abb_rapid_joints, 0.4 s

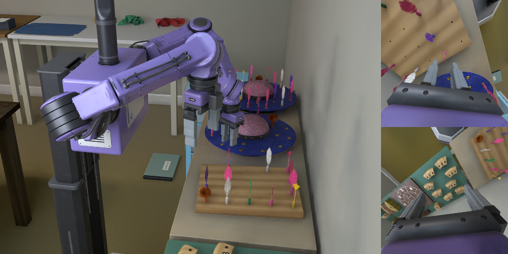R joints 163 65 46 108 73 134 -171, 402 -332 439, 0 0 -100, 39 92 0, 94. L joints 114 46 56 118 -60 -80 140, 431 166 154, 1 0 -100, -78 62 -1, 32. Torso joints 756. Base. Camera 546 -1324 965, -15 88 -45, 98 17 0
T_ROB_R: MoveAbsJ [162.9,64.9,46.0,108.0,72.6,134.1,-170.6], vmax, fine, tool0;
T_ROB_R: g_MoveTo 94.0;
T_ROB_L: MoveAbsJ [113.7,46.4,56.0,118.5,-60.3,-80.4,140.4], vmax, fine, tool0;
T_ROB_L: g_MoveTo 32.0;
Set_torso [756.0];
Set_base [0.0,0.0,0.0];

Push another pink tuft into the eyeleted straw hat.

T_ROB_R: MoveAbsJ [162.8,65.2,46.0,108.3,72.5,134.0,-170.4], vmax, fine, tool0;
T_ROB_L: MoveAbsJ [103.5,43.5,53.6,114.3,-72.3,-72.1,139.9], vmax, fine, tool0;
Set_torso [757.7];
